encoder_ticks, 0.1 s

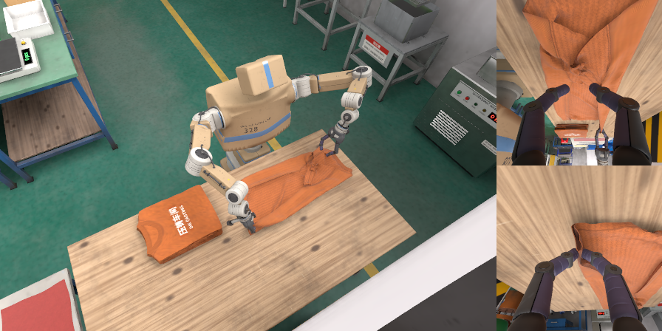R joints 115 29 -123 69 -61 35 -30, 518 -268 883, 7 27 -96, -97 25 0, 0, tips 0 -7 148, 0 9 149. L joints 125 57 -105 122 -69 28 -14, 348 246 941, 3 -38 -93, 100 8 0, 31, tips 0 24 146, 0 -23 146. Torso joints 403. Base. Camera 966 -543 2178, -49 26 -83, 46 89 1
3360,2378,648,2834,1355,2441,1707,0,0,-7,148,0,9,149,3470,2702,859,3433,1264,2366,1889,31,0,24,146,0,-23,146,403,0,0,2048

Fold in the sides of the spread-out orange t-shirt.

3390,2410,620,2918,1385,2437,1706,0,0,30,121,0,-41,107,3470,2702,859,3433,1263,2366,1889,30,0,24,146,0,-23,146,402,0,0,2048
